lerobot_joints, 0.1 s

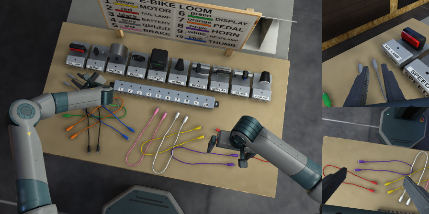R joints 111 53 -105 118 111 -91 62, 480 -280 1113, -18 0 -98, 0 100 0, 128. L joints 86 32 -125 87 45 -87 -43, 715 416 880, 35 70 -62, 89 -45 0, 28. Torso joints 777. Base. Camera 340 -67 2308, 22 5 -98, 19 -98 -1
{"right_j1.pos": 111.2, "right_j2.pos": 52.9, "right_j3.pos": -105.1, "right_j4.pos": 117.7, "right_j5.pos": 110.9, "right_j6.pos": -90.9, "right_j7.pos": 62.5, "right_grip.pos": 100, "left_j1.pos": 86.1, "left_j2.pos": 31.5, "left_j3.pos": -125.1, "left_j4.pos": 86.8, "left_j5.pos": 45.4, "left_j6.pos": -86.7, "left_j7.pos": -43.5, "left_grip.pos": 22, "t1.pos": 776.5, "forward.pos": 0.0, "left.pos": 0.0, "turn_left.pos": 0.0}

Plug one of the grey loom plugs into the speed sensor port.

{"right_j1.pos": 111.2, "right_j2.pos": 52.9, "right_j3.pos": -105.1, "right_j4.pos": 117.7, "right_j5.pos": 110.9, "right_j6.pos": -90.9, "right_j7.pos": 62.5, "right_grip.pos": 100, "left_j1.pos": 84.9, "left_j2.pos": 30.8, "left_j3.pos": -124.5, "left_j4.pos": 82.5, "left_j5.pos": 46.9, "left_j6.pos": -86.2, "left_j7.pos": -43.9, "left_grip.pos": 22, "t1.pos": 776.4, "forward.pos": -0.1, "left.pos": 0.0, "turn_left.pos": 0.0}
